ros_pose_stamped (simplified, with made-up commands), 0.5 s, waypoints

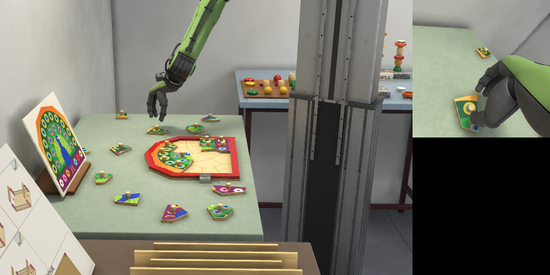R 36 -561 842, 7 -6 -100, -43 -90 3, 36, tips 15 22 124, 24 72 126, 6 72 125, -10 40 66. Base. Camera 1497 469 1404, -82 -47 -34, -50 87 1
pose: {position: {x: 0.0364, y: -0.5613, z: 0.8422}, orientation: {x: 0.974, y: -0.221, z: 0.041, w: 0.022}}
gripper: {position: 0.0356}
thumb: {thumb_x: 0.0146, thumb_y: 0.0215, thumb_z: 0.1238}
index: {index_x: 0.0239, index_y: 0.0721, index_z: 0.1259}
middle: {middle_x: 0.0063, middle_y: 0.0722, middle_z: 0.1251}
ring: {ring_x: -0.0097, ring_y: 0.0403, ring_z: 0.0659}
base: {forward: 0.0000, left: 0.0000, turn_left: 0.000}

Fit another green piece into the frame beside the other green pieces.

pose: {position: {x: 0.0364, y: -0.5618, z: 0.8334}, orientation: {x: 0.974, y: -0.221, z: 0.040, w: 0.019}}
gripper: {position: 0.0258}
thumb: {thumb_x: 0.0146, thumb_y: 0.0250, thumb_z: 0.1238}
index: {index_x: 0.0239, index_y: 0.0656, index_z: 0.1249}
middle: {middle_x: 0.0063, middle_y: 0.0677, middle_z: 0.1251}
ring: {ring_x: -0.0098, ring_y: 0.0402, ring_z: 0.0651}
